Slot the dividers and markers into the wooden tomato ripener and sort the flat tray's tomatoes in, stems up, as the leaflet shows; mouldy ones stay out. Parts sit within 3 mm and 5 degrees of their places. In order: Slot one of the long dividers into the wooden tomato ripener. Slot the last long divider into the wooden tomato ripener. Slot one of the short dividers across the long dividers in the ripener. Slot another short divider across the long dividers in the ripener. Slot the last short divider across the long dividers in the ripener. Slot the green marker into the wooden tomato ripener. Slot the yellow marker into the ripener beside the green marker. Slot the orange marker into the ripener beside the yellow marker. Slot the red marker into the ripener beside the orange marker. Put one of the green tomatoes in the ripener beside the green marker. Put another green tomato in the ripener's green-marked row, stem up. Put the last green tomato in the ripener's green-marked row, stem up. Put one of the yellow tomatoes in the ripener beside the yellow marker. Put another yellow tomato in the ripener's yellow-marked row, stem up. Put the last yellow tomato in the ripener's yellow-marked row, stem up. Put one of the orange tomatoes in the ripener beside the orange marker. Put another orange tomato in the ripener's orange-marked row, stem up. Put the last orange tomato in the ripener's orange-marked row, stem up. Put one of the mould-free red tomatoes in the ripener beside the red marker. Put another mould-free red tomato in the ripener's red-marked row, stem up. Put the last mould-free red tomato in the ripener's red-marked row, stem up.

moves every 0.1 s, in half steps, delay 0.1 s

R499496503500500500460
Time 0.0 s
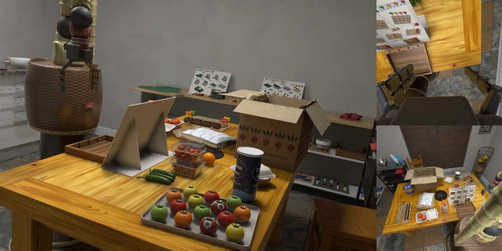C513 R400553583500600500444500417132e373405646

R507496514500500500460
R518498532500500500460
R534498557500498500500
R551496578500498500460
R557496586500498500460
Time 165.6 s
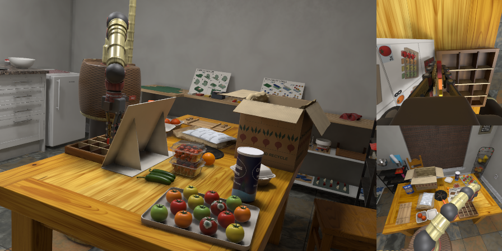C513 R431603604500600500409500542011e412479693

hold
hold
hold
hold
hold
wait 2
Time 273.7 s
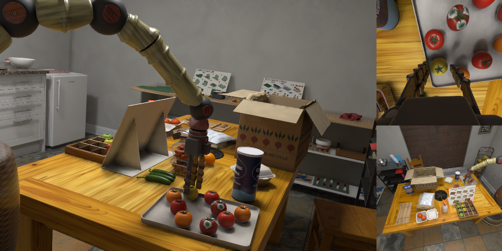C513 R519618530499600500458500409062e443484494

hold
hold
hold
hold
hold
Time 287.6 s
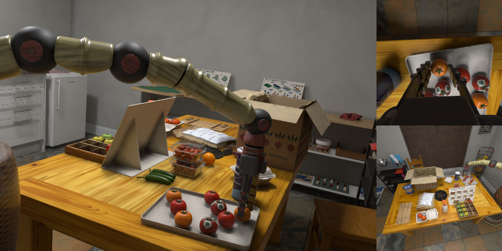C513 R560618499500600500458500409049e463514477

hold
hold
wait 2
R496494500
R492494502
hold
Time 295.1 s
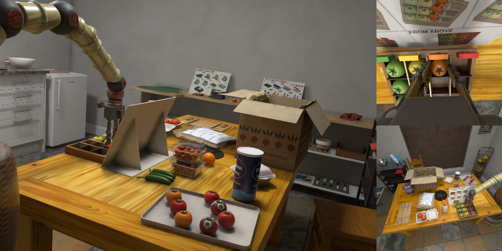C513 R428616625500600500458500409047e394488543

hold
hold
hold
hold
hold
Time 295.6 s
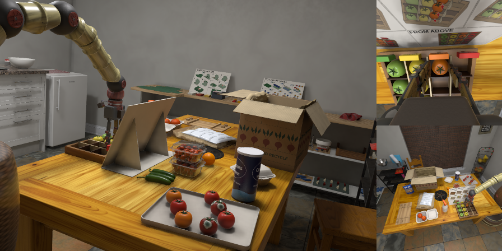C513 R428616625500600500458500409054e394488543

R499478494
R498456487
R495432471
R489426445500500500508
R485438418
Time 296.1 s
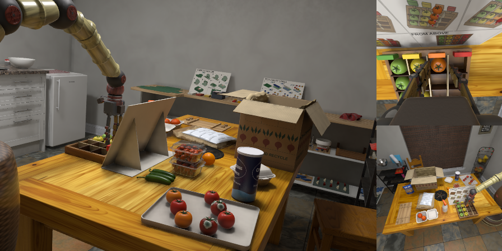C513 R427606621500600501458501409054e392476537

R482460398498502501500
R480476390
R482480389
R481482387
R481482387
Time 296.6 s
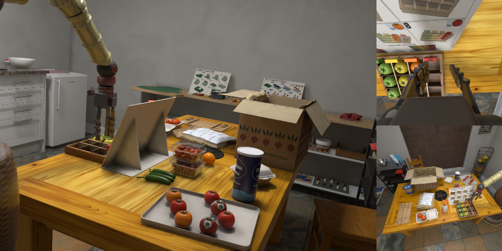C513 R422598595500600501458501409062e388458520

R484482385
R489480385498502501500
R494482387
R502484390
R518486405
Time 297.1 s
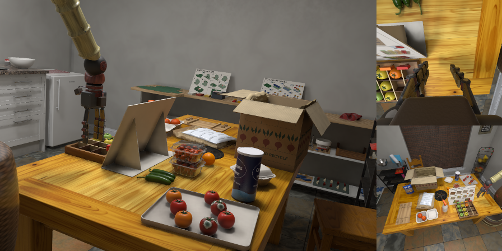C513 R419594565500600502457501410062e384445501

R536490423496502500500
R560496435
R579502442
R588504439
R590504434
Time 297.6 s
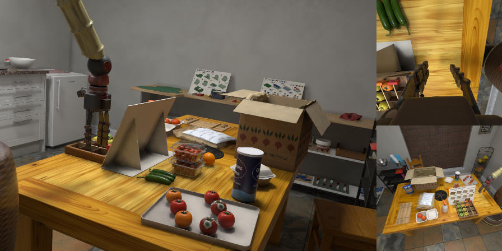C513 R433593547500600500456500410062e391444493

R590506430500502500500
R589506428
R589508428
R589508428
R589508428
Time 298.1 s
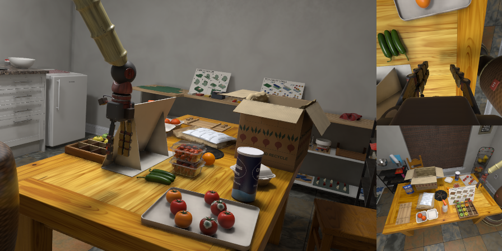C513 R456595528499600501455500411062e404447486

R589508426
R589508426498502496500
R587508427
R587508427
R587508427
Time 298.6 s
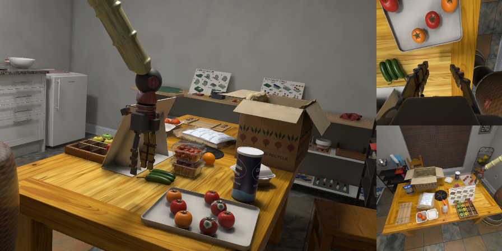C513 R479598509499600500455500411062e417452478

R588508429499502498500
R588508429
R588510429
R584510430
R571516439
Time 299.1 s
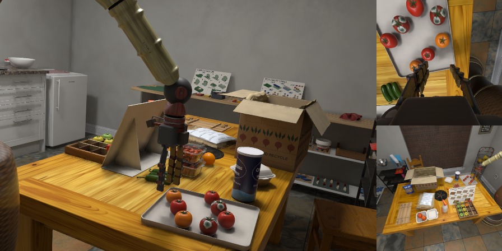C513 R503601490499600501454500411062e431460470

R556522451
R533524471
R514522489
R504512498
R497502499
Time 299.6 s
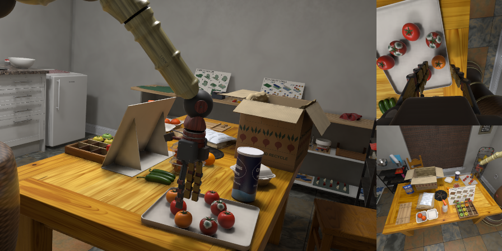C513 R513607481499600500454500411062e438467467

hold
hold
hold
hold
R496498502
R495496503
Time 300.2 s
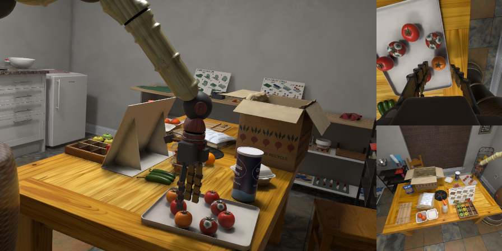C513 R513608481500600500454500411062e437467467

R495496503
hold
hold
hold
R500518500
R500540500
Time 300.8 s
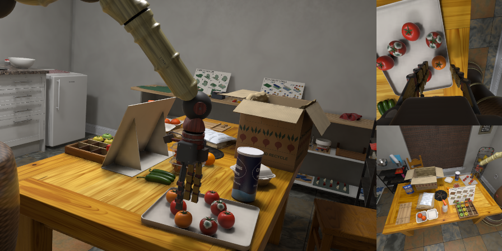C513 R513608481500600500454500411062e438467467

R498548501
R500534500
R497514499
R496500500
hold
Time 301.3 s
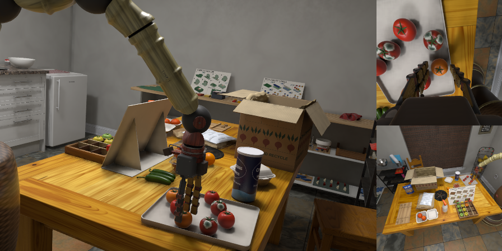C513 R513617481500600500454500411062e441472468

R497498499500502500481
hold
hold
hold
hold
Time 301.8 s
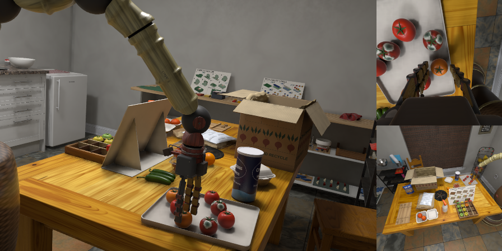C513 R513618481500600500453500412057e441473468

hold
hold
hold
hold
hold
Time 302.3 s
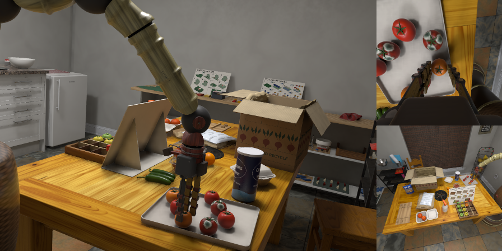C513 R513618481500600500453500412045e441473468

R498476501
R496452502
R495424503
R487408506
R469412524
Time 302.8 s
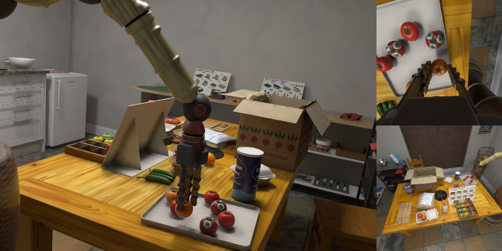C513 R512604482500600500453500412045e435464467

R448430543
R428460562498498501500
R419480571
R411494574
R413496573
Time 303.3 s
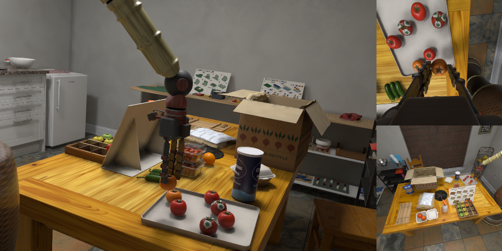C513 R495595498501600499454499411045e422453474

R411498572501498502500
R411496572
R411494574
R411496574
R411498574
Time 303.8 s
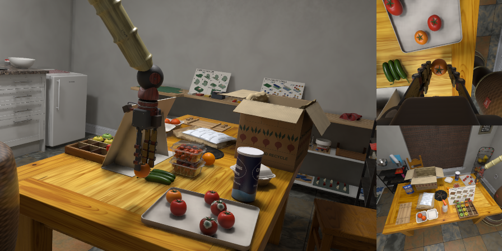C513 R472595518500600499454499411045e410448483

R413496573503498501500
R412496571
R410496570
R409498569
R409498569501498502500
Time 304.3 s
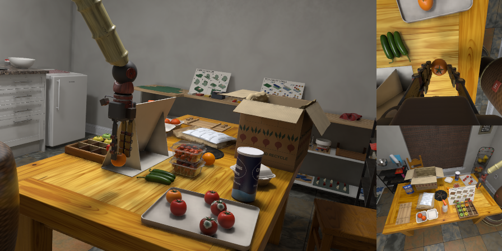C513 R448595537501600499455500411045e398446491

R409496564
R410496562
R415496563
R425498570
R441498584501498502500
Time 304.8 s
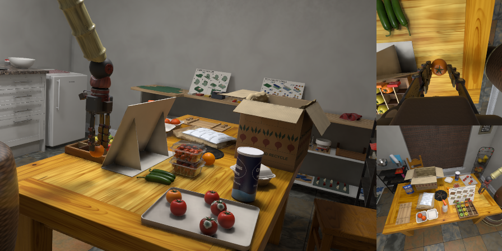C513 R426595555501600499456499410045e388446499

R457498599
R471496610
R478496611503500501500
R483496611
R484496610503498501500
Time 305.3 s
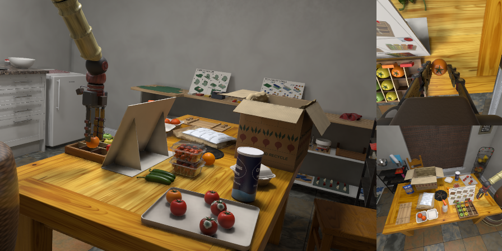C513 R417595583500600498457499410045e385453515

R490496612
R492496611
R490498612
R490498612502498499500
R491502609
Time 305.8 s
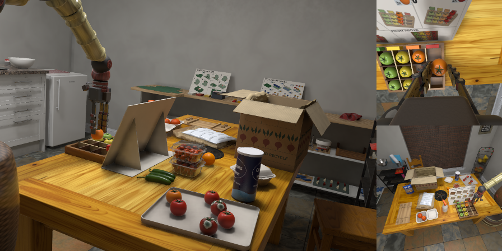C513 R414595614500600498458498409045e385466532

R491508600
R493526577
R497542548
R499542521
R501528506
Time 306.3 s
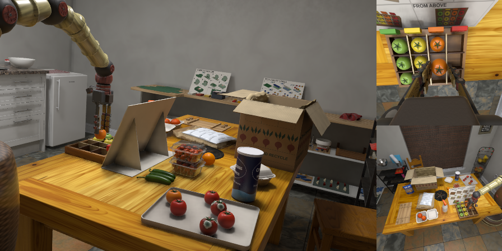C513 R413603632500600498458498409045e385482544

R501512497
R500502496
hold
hold
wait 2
R502494495
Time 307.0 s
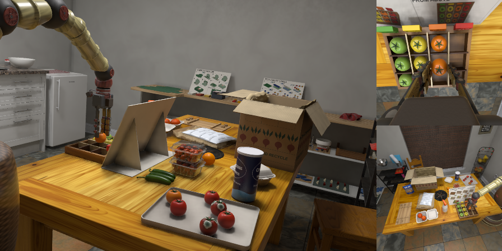C513 R413606632500600499458499409045e385483545

R504494494
hold
hold
hold
R498510496503500501500
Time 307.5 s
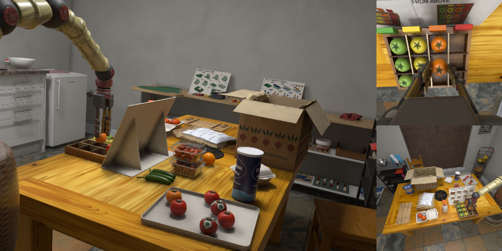C513 R413605632500600499458499409045e386483545

R498526496
R500536496
R502534499
R501528497
R498516496502500499509
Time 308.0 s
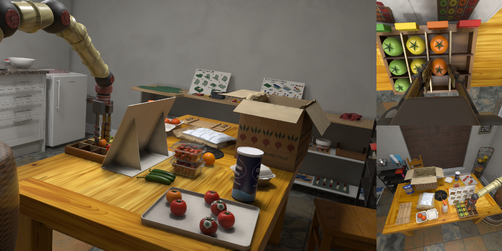C513 R413614632500600500458500409045e386488547

R498504496
hold
hold
hold
hold
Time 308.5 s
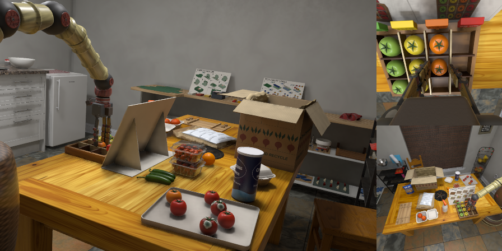C513 R413616632500600501458501409054e386488547

hold
hold
R499476494
R501454488
R502436468500500500500
R502436441498500501508
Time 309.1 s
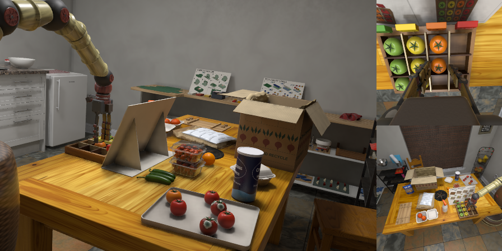C513 R413608629500600501458501409054e386482543

R503452414
R502474394
R501492384
R502494386
R504496385
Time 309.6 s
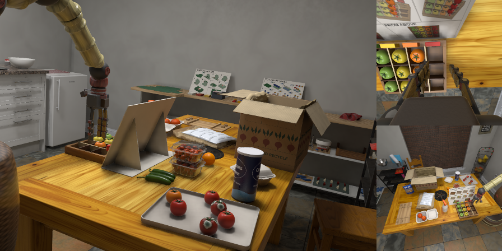C513 R414602603500600501458501409063e385464527

R504496385
R506498384
R509498385
R513496385
R518496387
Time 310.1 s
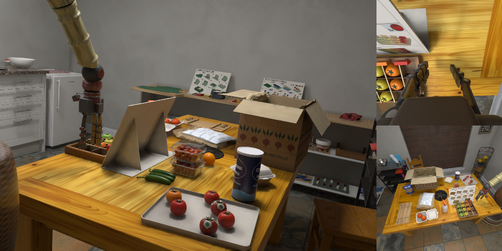C513 R416602573500600501458501409062e386452511

R528496393
R541498402
R559498425
R576498445
R593496457
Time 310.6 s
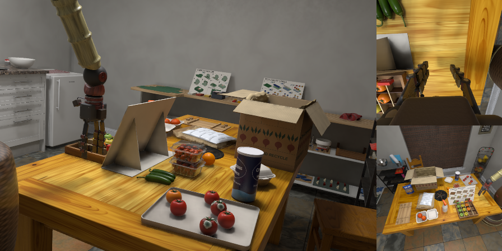C513 R428602550500600501458501409062e392449500

R601496456
R606496453
R607496455
R607498455
R605498456
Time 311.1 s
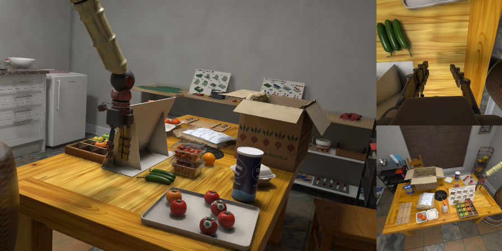C513 R455602539499600500458500409062e405452495

R605496456
R607496455499500498500
R607498455
R605498456
R603496457
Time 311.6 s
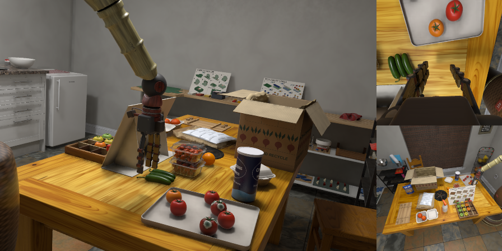C513 R483602527499600500458500409062e420458489

R602498457
R589506464
R570516470
R542520482
R518520491
